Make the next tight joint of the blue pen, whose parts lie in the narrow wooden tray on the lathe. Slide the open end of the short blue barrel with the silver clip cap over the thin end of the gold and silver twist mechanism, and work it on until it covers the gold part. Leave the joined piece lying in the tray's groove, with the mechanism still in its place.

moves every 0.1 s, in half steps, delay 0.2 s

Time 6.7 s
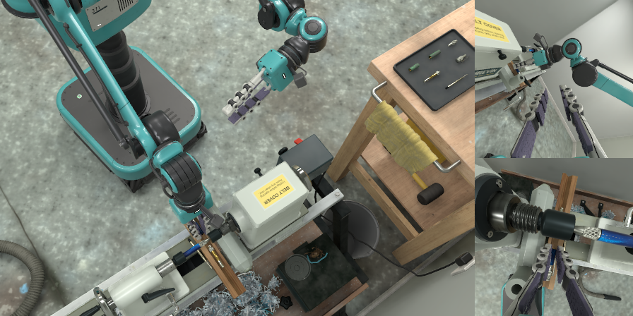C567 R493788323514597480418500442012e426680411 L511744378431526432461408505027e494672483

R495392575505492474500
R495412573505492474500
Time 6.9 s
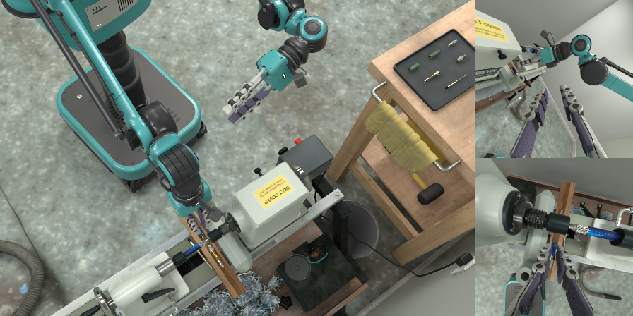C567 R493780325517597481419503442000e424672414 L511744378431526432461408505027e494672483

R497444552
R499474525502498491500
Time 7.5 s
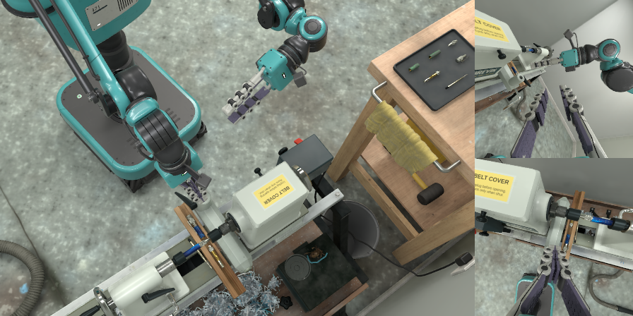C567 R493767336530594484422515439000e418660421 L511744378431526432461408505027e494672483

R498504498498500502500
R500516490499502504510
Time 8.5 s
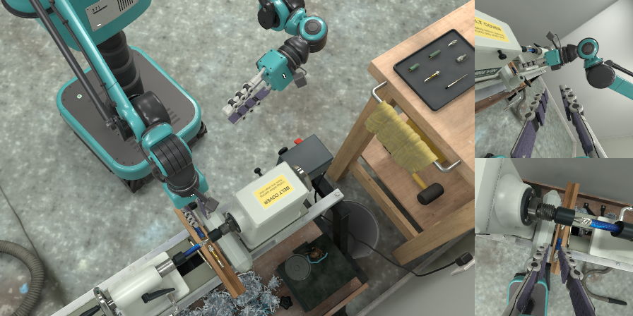C567 R493784326518597481419503441021e425677412 L511744378431526432461408505027e494672483

hold
hold
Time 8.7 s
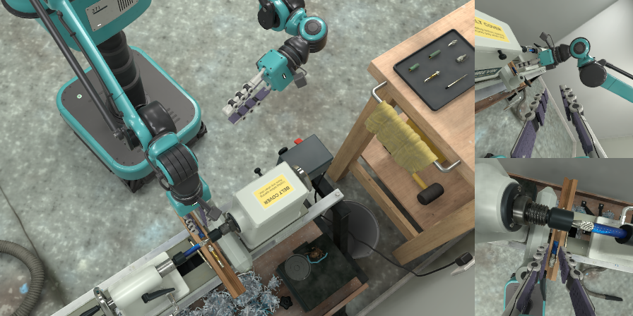C567 R493787324515597481418501442021e426680411 L511744378431526432461408505027e494672483

R498498502500500500500
R498496502
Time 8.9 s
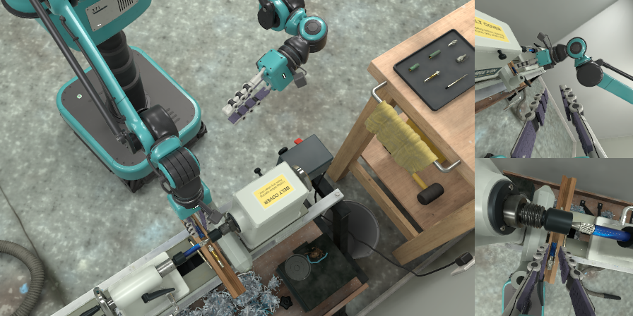C567 R493788323514597480418500442021e427681411 L511744378431526432461408505027e494672483

hold
hold
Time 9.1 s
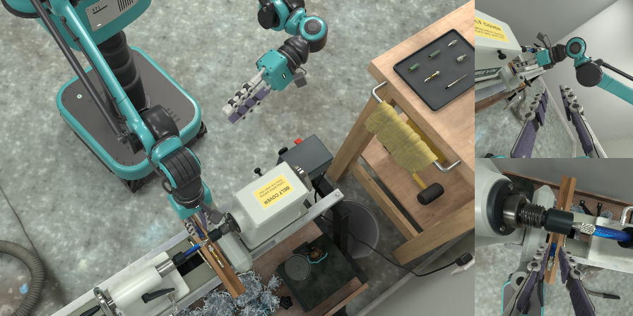C567 R493788323514597480418500442021e427681411 L511744378431526432461408505027e494672483

R500504500
R502514498
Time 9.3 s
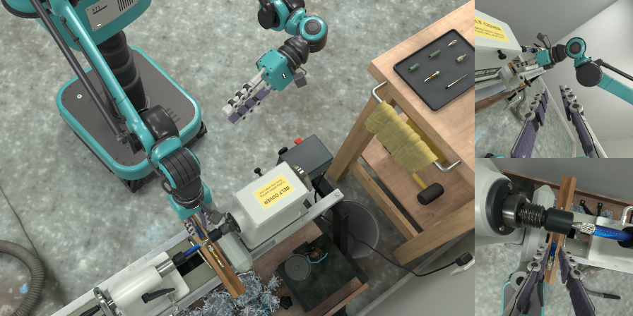C567 R493788323514597480418500442021e427681411 L511744378431526432461408505027e494672483

R505526493
R506534491
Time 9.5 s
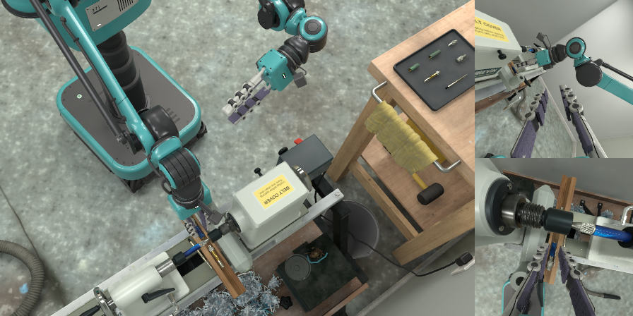C567 R493789323514597480418500442021e427681411 L511744378431526432461408505027e494672483

R504532491
R503524495
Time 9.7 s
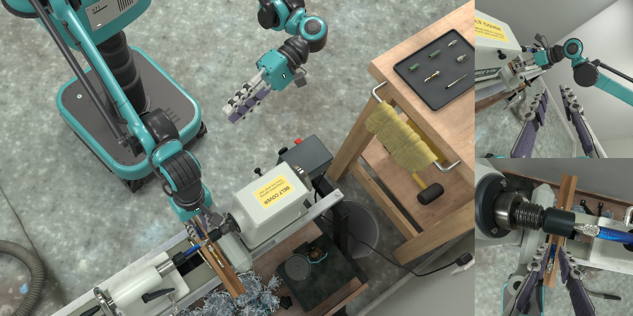C567 R493792322514597480418500442021e427684410 L511744378431526432461408505027e494672483

R502514498
hold
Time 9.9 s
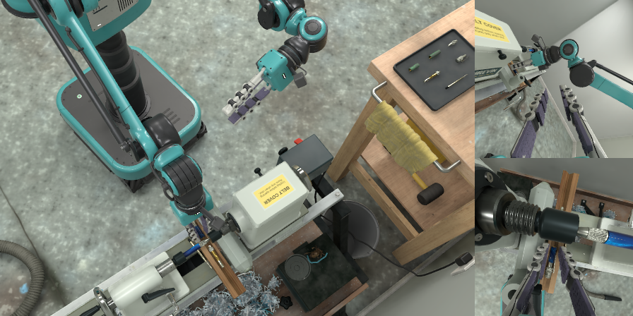C567 R494795321514597480418500442021e428687409 L511744378431526432461408505027e494672483

hold
hold
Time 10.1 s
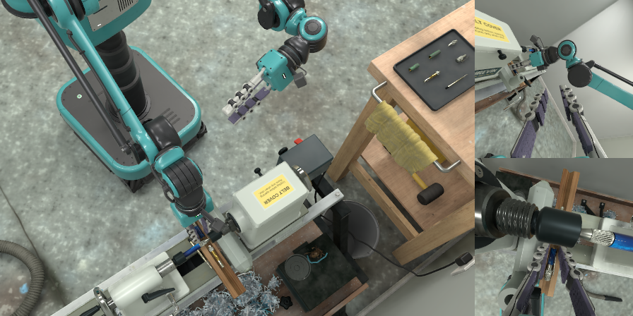C567 R494796321514597480418500442021e428687409 L511744378431526432461408505027e494672483

R500500502500500500479
hold
hold
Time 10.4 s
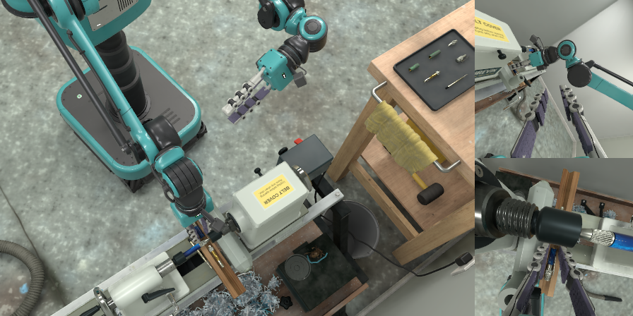C567 R494796321514597480418500442021e428687408 L511744378431526432461408505027e494672483

hold
hold
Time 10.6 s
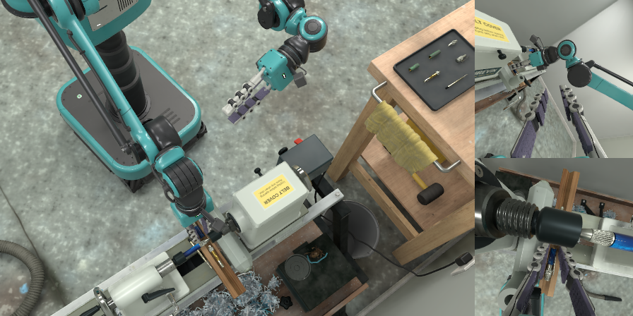C567 R494796321514597480418500442011e428688408 L511744378431526432461408505027e494672483

hold
hold
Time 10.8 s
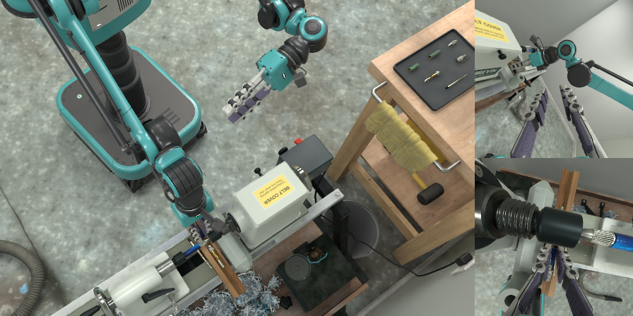C567 R494796321514597480418500442010e428687408 L511744378431526432461408505027e494672483

hold
R500494500
R498488502
R498470502
R497450505
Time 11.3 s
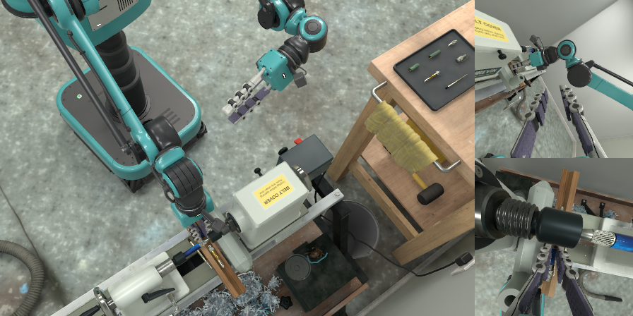C567 R494796321514597480418500442010e428687409 L511744378431526432461408505027e494672483

R496428511500500498500
R496410519501500494500
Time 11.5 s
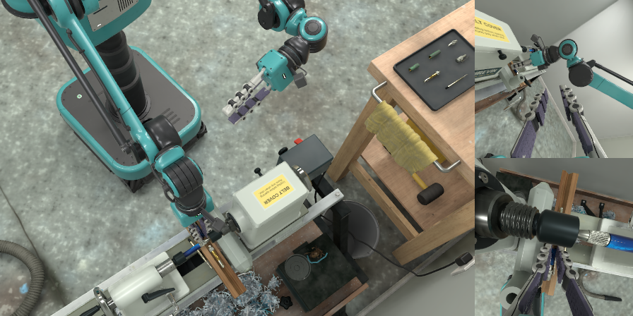C567 R494793321514597480418500442010e428685409 L511744378431526432461408505027e494672483

R497398535501498487500
R499392553504496481500
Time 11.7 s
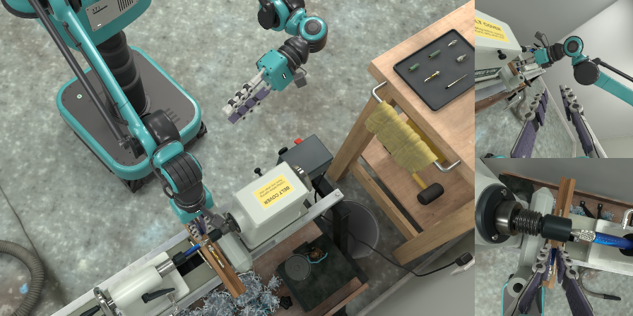C567 R494786322515597480418501442010e426680411 L511744378431526432461408505027e494672483

R499392574506492472500
R503394589507490466500
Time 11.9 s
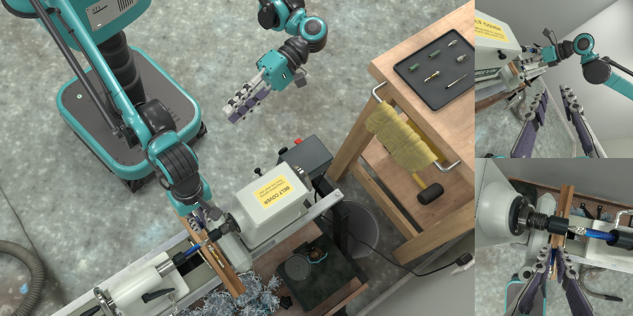C567 R494778326519596481419505442010e423672414 L511744378431526432461408505027e494672483

R509394598510488459500
R517394601510488453500
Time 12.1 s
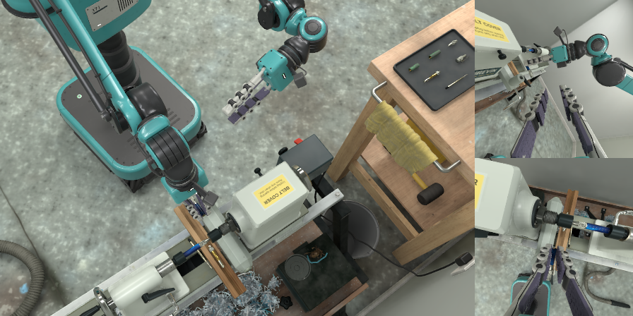C567 R494769332528594484421513440010e419663419 L511744378431526432461408505027e494672483

R528394594512486448500
R539394586513486444500
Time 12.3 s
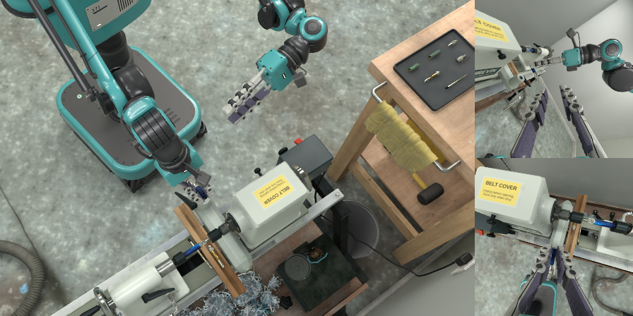C567 R495761340540591487426524438010e415655424 L511744378431526432461408505027e494672483

R546402570511486447500
R547416556510488451500
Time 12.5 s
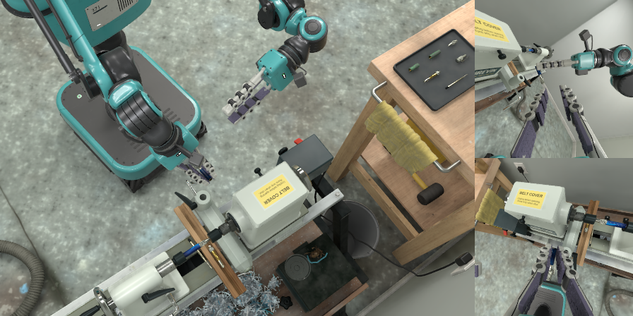C567 R498752348554584492433537436010e410650429 L511744378431526432461408505027e494672483

R539438539509490463500
R526458525507494474500
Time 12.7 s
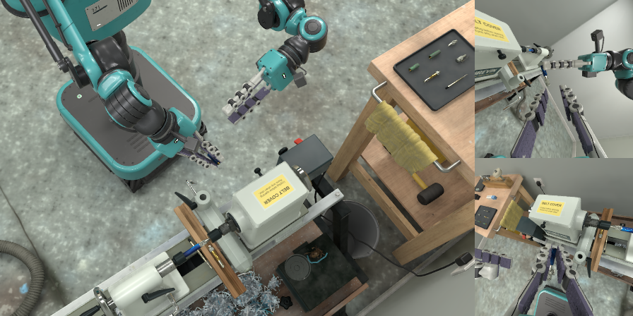C567 R502745353565576496441547435010e408647431 L511744378431526432461408505027e494672483

R513476514503496485500
hold
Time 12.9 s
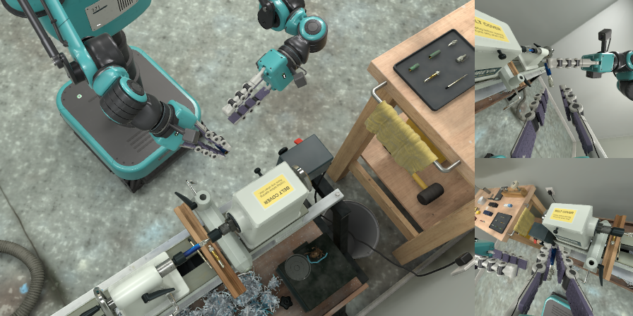C567 R504741355571570499447554435010e407647431 L511744378431526432461408505027e494672483

hold
R500496502
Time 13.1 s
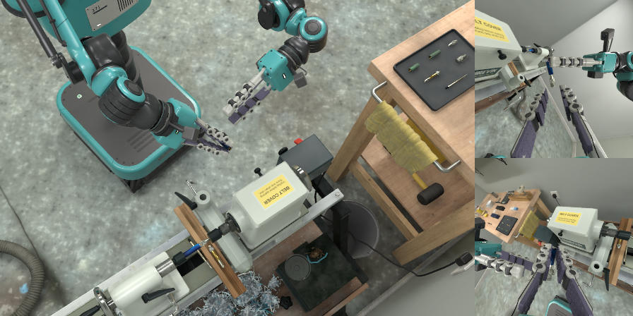C567 R505740356573568500449556435010e407647431 L511744378431526432461408505027e494672483

hold
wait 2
L491500496498502498500
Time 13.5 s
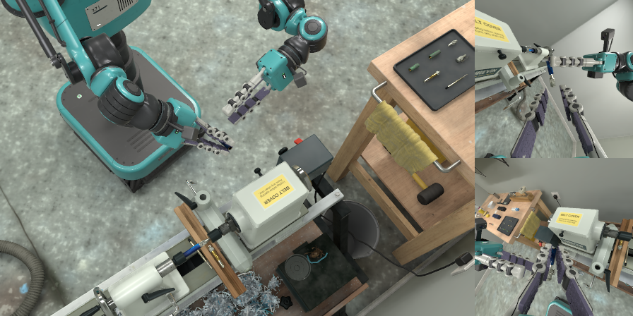C567 R505740356574568500449556434010e407647431 L511744378431526432461408505027e494672483

L483504485497502497500
L469512472494504493500
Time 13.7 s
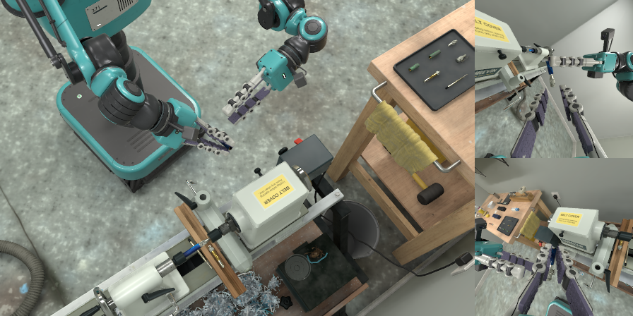C567 R505740356574568500449556434010e407647431 L511744378431526432461408505027e494672483

L461516461494504491500
L459516462494504493500
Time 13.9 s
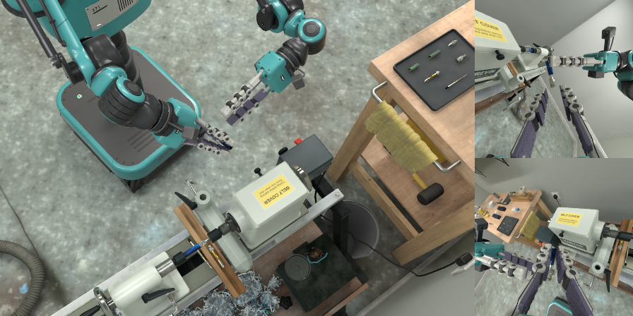C567 R505740356574568500449556434010e407647431 L509745376431526433459409507027e494673482

L462512467495504495500
L473508479
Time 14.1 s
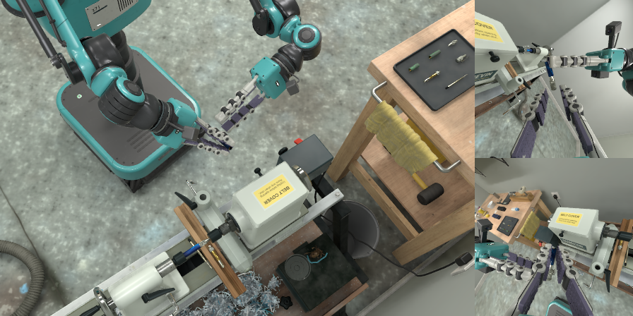C567 R505740356574568500449556434010e407647431 L506747372430526433457410509027e492674480

L483502487
hold
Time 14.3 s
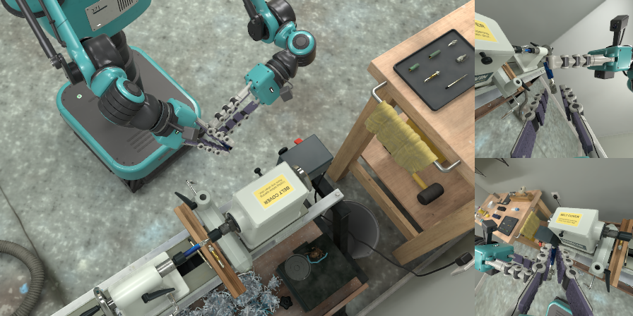C567 R505740356574568500449556434010e407647431 L503748370430526434456411510027e492675478

hold
hold
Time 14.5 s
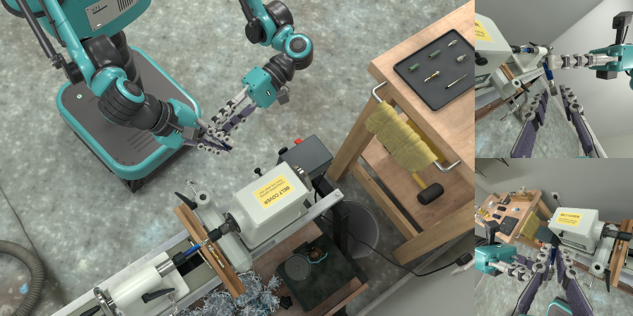C567 R505740356574568500449556434010e407647431 L502748369430526434456411511027e491676478

L498498502500500500473
hold
hold
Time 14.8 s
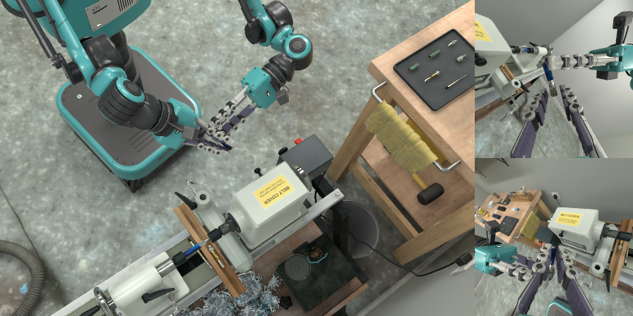C567 R505740356574568500449556434010e407647431 L502748369430526434456411511027e491676478

hold
hold
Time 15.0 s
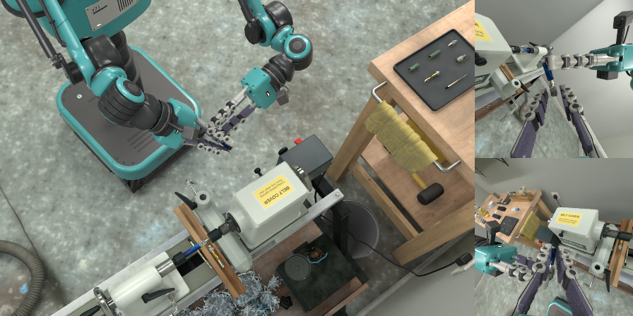C567 R505740356574568500449556434010e407647431 L502748369430526434456411511014e491676478

hold
hold
